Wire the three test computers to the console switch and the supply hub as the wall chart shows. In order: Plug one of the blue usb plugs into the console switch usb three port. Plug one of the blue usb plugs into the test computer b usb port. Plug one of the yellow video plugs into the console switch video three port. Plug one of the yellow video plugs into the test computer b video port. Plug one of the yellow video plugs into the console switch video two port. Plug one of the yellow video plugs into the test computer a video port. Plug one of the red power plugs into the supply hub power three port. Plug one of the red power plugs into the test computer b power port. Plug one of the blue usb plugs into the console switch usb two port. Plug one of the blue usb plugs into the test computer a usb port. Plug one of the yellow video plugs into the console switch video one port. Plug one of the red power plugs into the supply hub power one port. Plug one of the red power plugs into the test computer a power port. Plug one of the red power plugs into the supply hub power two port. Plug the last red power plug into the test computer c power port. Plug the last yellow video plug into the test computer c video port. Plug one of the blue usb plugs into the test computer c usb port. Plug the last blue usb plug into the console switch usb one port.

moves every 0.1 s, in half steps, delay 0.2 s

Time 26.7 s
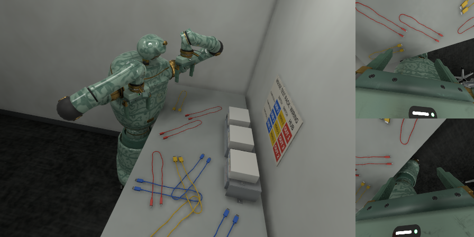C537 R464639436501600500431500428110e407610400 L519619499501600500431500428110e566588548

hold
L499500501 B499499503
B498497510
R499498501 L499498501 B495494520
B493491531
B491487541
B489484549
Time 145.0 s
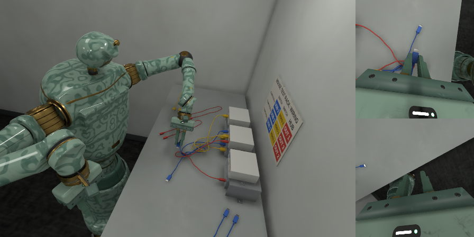C537 R450638318514599490454498411030e374604309 L516669423492585448401500516014e516597518

L557502592500434500500e457536591
L557500592500434500500
L558502591500434500500
L563502589501434499500e457534557
L573504585501434499500e468528542
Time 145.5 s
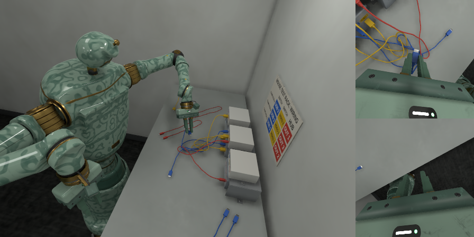C537 R450638318514599490454498411030e374604309 L531669446522585451410499457015e505606541

L581504580501434499500e482512519
L592506568501438499500
L600510554501440499500
L606520543501444499500
L605530533501448499500
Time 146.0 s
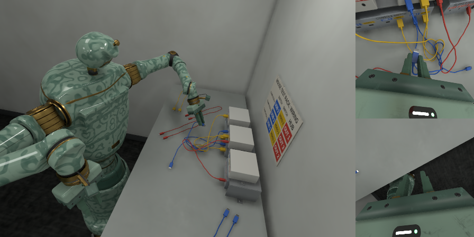C537 R450638318514599490454498411030e374604309 L553671465544585470447498415015e501609546

L596550522501456499500
L582566514500464497500
L558570506502478496500
L535560500e525514460
L514534498
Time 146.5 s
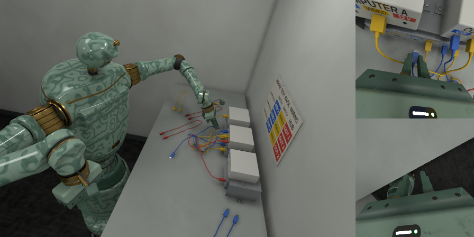C537 R450638318514599490454498411030e374604309 L576685470551585488481497402014e511611533

L504512499500500500500
hold
hold
hold
hold
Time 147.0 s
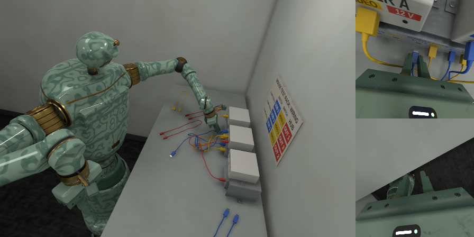C537 R450638318514599490454498411030e374604309 L578689470552585488482498402014e513612530

L506500497
L514500495
L516500496
L513500496
L514500498499500499500
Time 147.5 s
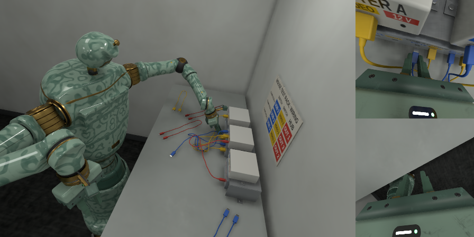C537 R450638318514599490454498411030e374604309 L580689469551585488482498402014e514612528

L516498496
hold
L504498499
hold
hold
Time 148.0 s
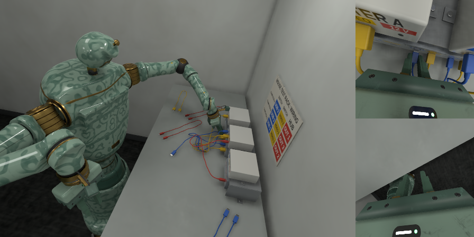C537 R450638318514599490454498411030e374604309 L582689468551585488482497402014e515612527

L516498496
L526498495
L524498496
hold
hold
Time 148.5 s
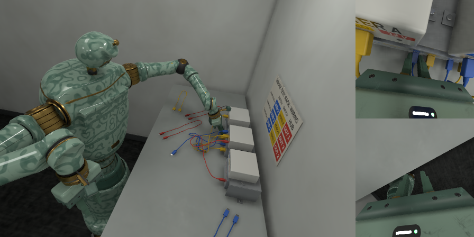C537 R450638318514599490454498411030e374604309 L584689468550586488482497402014e516612525

hold
L503498500
L494498503
L493498501
hold
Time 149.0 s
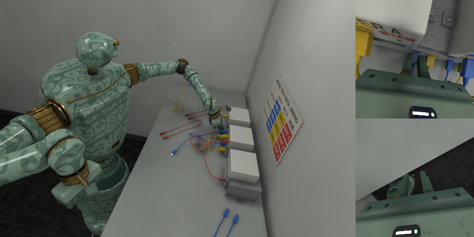C537 R450638318514599490454498411030e374604309 L584689468552585488482497402014e515613526

hold
L494498500500500500513
hold
hold
hold
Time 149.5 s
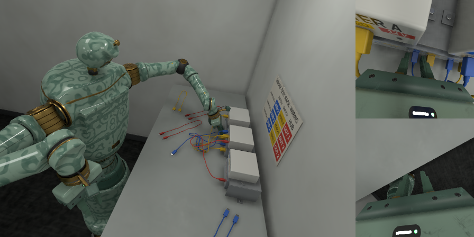C537 R450638318514599490454498411030e374604309 L583689468552584488482497402027e515613526

hold
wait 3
L480476502500502500500
L460452502501508501500
L439438494501526501500
L427436481501546501503
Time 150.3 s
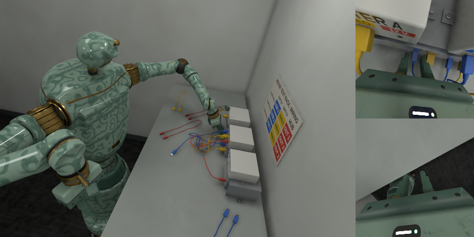C537 R450638317514599490454498411030e374604309 L581686468552584487480498402027e513611530

L419444469501560501500
L418454460500566503500
L418468454500570503500e478494529
L419476450499574501500e487494515
L419486447500574500500
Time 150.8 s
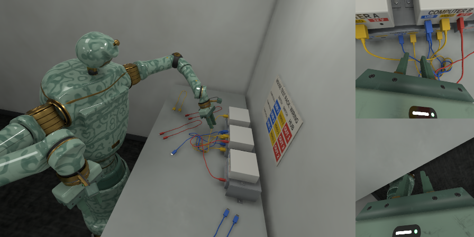C537 R450638318514599490454498411030e374604309 L561672461541585466439499421030e505609542

L421490446501576501500
L421496446501578501500
L421498446500578503500
L419504447500576503500
L419508450500574500500e528498460
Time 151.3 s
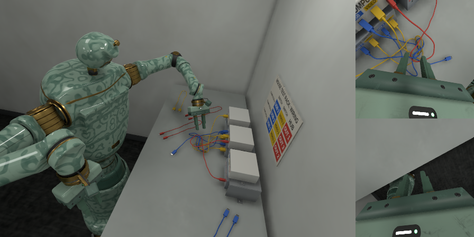C537 R450638318514599490454498411030e374604309 L541669448513585449403500477030e507608540

L418516451500574500500e531498451
L419524453501572501500
L421542457501566501500
L427558464500560500500
L447560476499544501500
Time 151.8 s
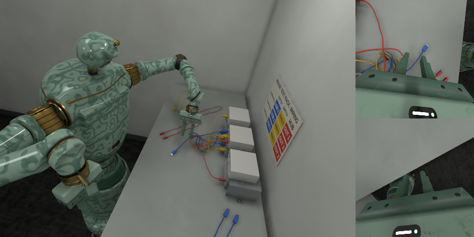C537 R450638318514599490454498411030e374604309 L520674435479586454409501541030e515610526

L471552486499524501500
L487532495500510500500
hold
L499500501
hold
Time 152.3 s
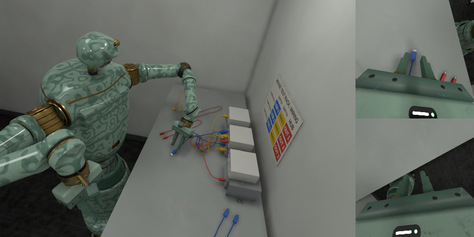C537 R450638318514599490454498411030e374604309 L511686430467586461424500565030e518616519

L500502500
L499516499500506500500
L499532496500510500500
L499536496e505514485
L499530499e503510489
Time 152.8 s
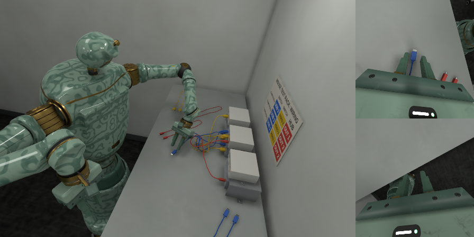C537 R450638318514599490454498411030e374604309 L511688430467586462425500566030e519616518

L499518501
L499512501
hold
hold
hold
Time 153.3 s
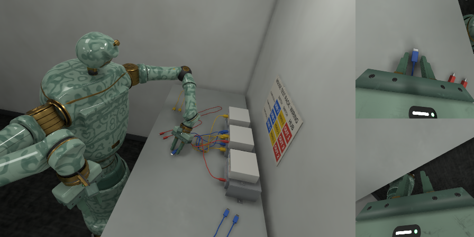C537 R450638318514599490454498411030e374604309 L510695430465586463427500568030e519619516

L501498501500500500469
hold
hold
L499500501
hold
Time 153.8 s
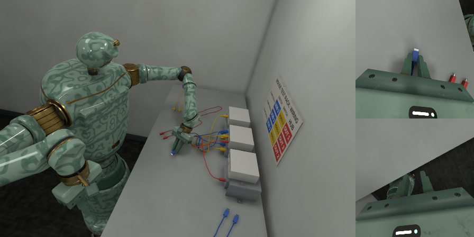C537 R450638318514599490454498411030e374604309 L511695430466586462427500568015e519620516

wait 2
L501470501500498500500
L504440504499492501500
L512418510497472500500
L522412518497448503500
L530414523496434504500e466456571
L536424526493430504500e460464571
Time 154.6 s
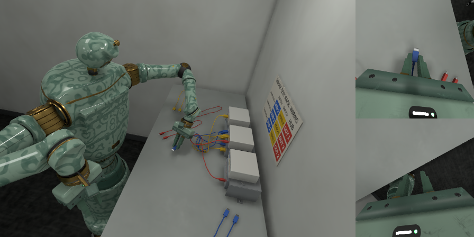C537 R450638317514599490454498411030e374604309 L512682431471586457418501557015e516612525

L542436532493426504500
L546444539493424501500
L548458545494424500500
L552466550493424498500
L555476555493422498500
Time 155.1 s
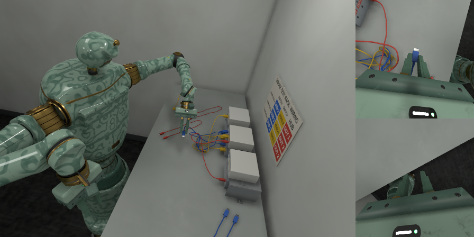C537 R450638318514599490454498411030e374604309 L522665439499582443400500501015e507607539

L556484560493422498500
L559492562494422497500
L559496565493422496500
L560498570494424494500
L562498577497426494500
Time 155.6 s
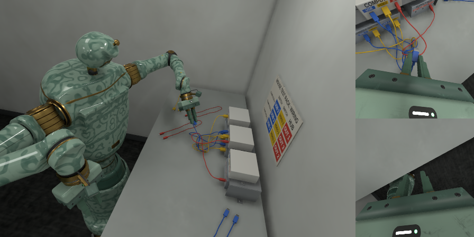C537 R450638318514599490454498411030e374604309 L538660455542578453427497431015e497611551

L564498582497432494500
L567498585499440496500
L570502588500464497500
L570506588501486499500
L568512590
